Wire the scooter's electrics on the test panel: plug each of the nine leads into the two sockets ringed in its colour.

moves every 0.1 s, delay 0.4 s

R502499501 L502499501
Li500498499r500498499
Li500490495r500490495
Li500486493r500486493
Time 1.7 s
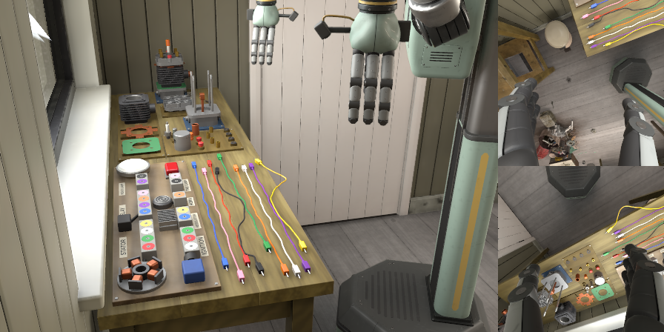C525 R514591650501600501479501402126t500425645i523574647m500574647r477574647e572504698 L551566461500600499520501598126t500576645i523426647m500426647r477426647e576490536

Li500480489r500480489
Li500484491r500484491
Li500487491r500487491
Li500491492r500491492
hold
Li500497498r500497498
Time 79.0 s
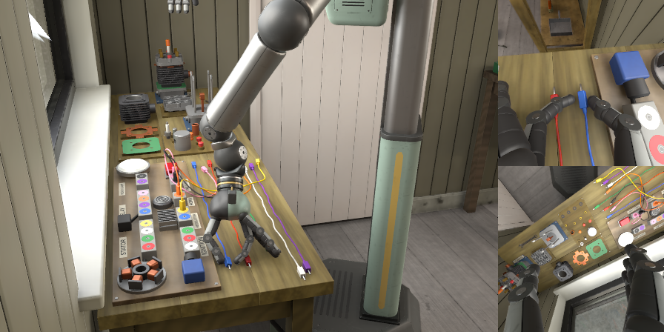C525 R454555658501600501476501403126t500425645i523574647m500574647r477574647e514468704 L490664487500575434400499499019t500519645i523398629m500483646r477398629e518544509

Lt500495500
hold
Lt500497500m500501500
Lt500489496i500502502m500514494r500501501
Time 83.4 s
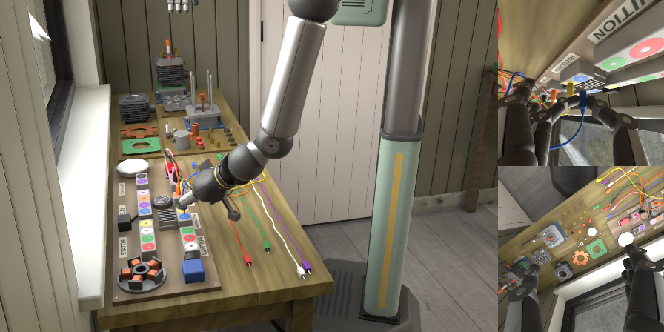C525 R454555658501600501476501403126t500425645i523574647m500574647r477574647e515468704 L464649520440566545436495423007t500516645i523423646m500491646r477424646e532529500

L500504501
L501506501t500487494i500499500m500518491r500499500
L502507501t500484493m500522488
L502506500500500499500t500482491m500525486r500499500
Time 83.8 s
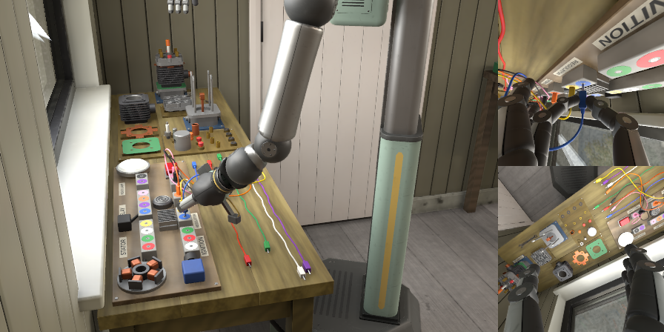C525 R454555658501600501476501403126t500425645i523574647m500574647r477574647e514468704 L464651521442566547436499423007t500515645i523423646m500491646r477424645e530531501

Lt500479490m500528483
Lt500477489m500531481
Lt500475487m500534477
L502503501m500534478
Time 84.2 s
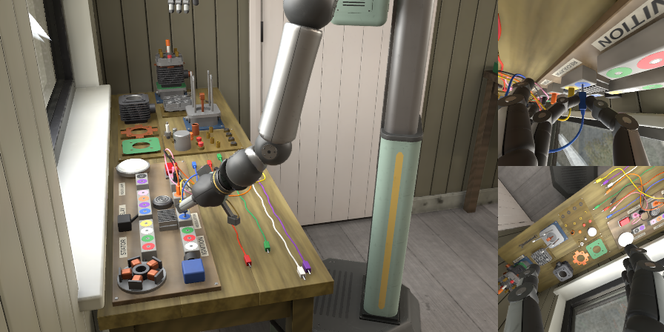C525 R455555659500600501476501403126t500425645i523574647m500574647r477574647e514468704 L464652521441566547436498423006t500515644i523422645m500492645r477423645e530532501

L501501501500500500500
L501498501
L501495500
L501495500
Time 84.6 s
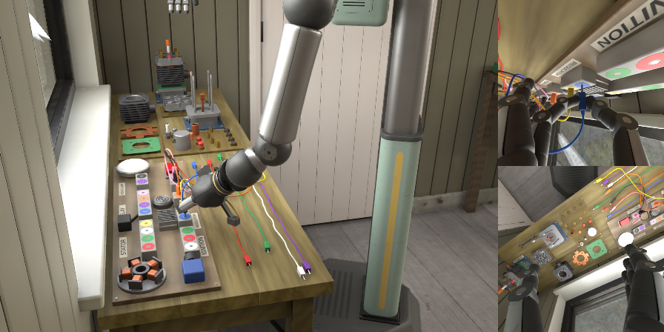C525 R455555658501600501476501403126t500425645i523574647m500574647r477574647e514468704 L464652521441565547436498423005t500514644i523422645m500492645r477422645e530532501

Lt500481491i500501500m500527485r500501501
Lt500487495i500502501m500519491r500503501
Lt500489496m500515493r500502501
Lm500516493r500501500
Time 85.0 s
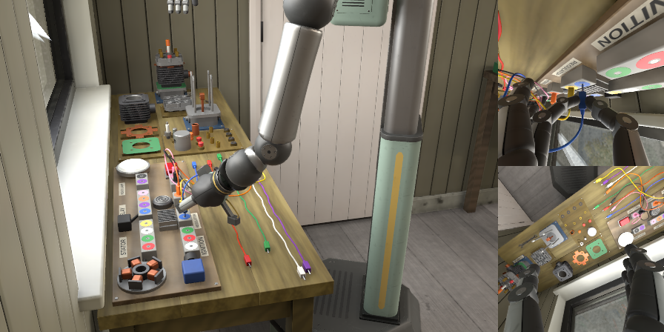C525 R454555658501600501476501403126t500425645i523574647m500574647r477574647e514468704 L464651520441565547436499423005t500515644i523422645m500492645r477422645e530532501

L502498501i500500499r500499500
L504497500499500500500
L504498500
L503501500
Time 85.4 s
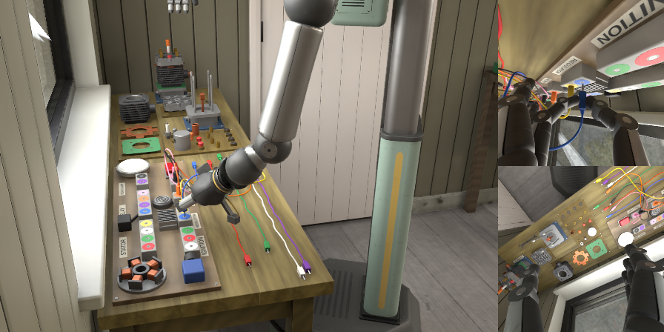C525 R454555658500600501476501403126t500425645i523574647m500574647r477574647e515468704 L464651521441565547436498423006t500515644i523424646m500491646r477425646e530531501

L502503501
L501504501
L500504501
L501505500
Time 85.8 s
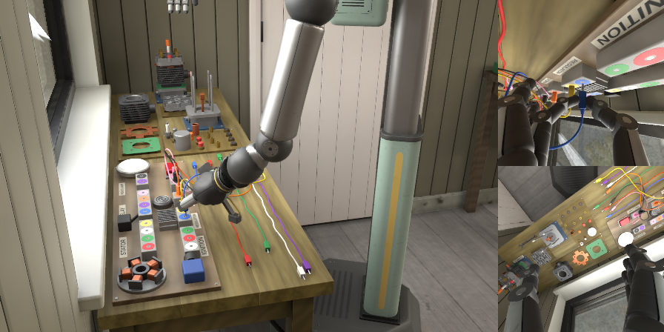C525 R454555658501600501476501403126t500425645i523574647m500574647r477574647e515468704 L465650520441566547436498423007t500515644i523424645m500491646r477423646e531531501

L502506500t500486494i500499500m500520490r500499499
Lt500483492m500524487
Lt500481491i500499500m500527485
L501505501t500479490m500530482
